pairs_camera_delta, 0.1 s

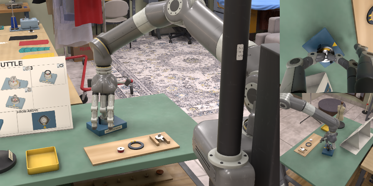R -134 92 1564, 2 96 27, -6 27 -96, 1, tips 0 -15 158, 30 95 176, 0 10 160, -30 94 176. Camera 678, -2 -94 -35

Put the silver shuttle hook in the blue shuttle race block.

position x=+0 y=+1 z=+0 rotation rx=-0.1 ry=+0.0 rz=+0.0 grip=+8 thumb thumb_x=+0 thumb_y=-5 thumb_z=+0 index index_x=+0 index_y=+2 index_z=-1 middle middle_x=+0 middle_y=+5 middle_z=+0 ring ring_x=+0 ring_y=+2 ring_z=-1
